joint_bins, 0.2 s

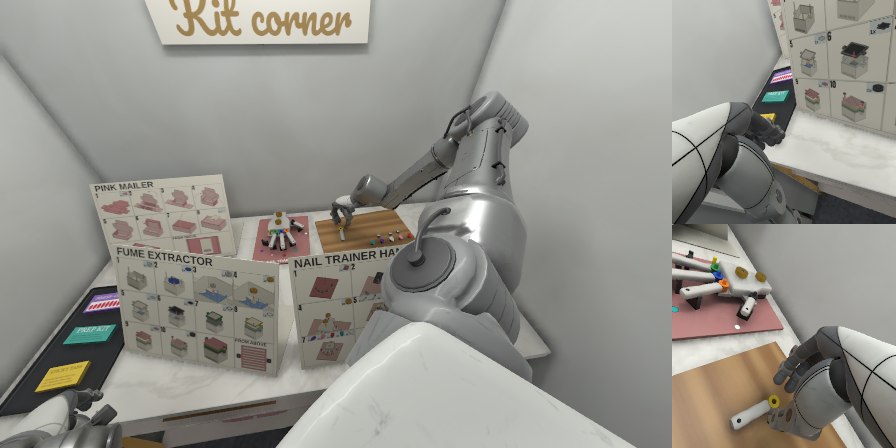R joints 53 100 -107 97 -15 -5 124, 495 -620 68, 0 0 -100, 99 -14 0, 28, tips 15 29 134, 26 73 135, 7 72 136, -11 43 71. L joints 13 9 -33 138 -9 -114 34, 469 134 133, 0 0 -100, -100 0 0, 104, tips 9 10 133, 25 -112 135, 6 -113 135, -11 -113 131. Torso joints 793. Base. Head -53 41. Camera 105 -70 660, 45 -60 -66, -79 -61 0

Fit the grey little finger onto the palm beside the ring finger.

65 125 202 115 118 155 108 69 128 128 128 128 128 128 128 128 128 128 128 128 128 128 128 128 128 128 128 255 128 128 128 128 128 128 128 128 128 128 128 128 128 128 128 128 128 128
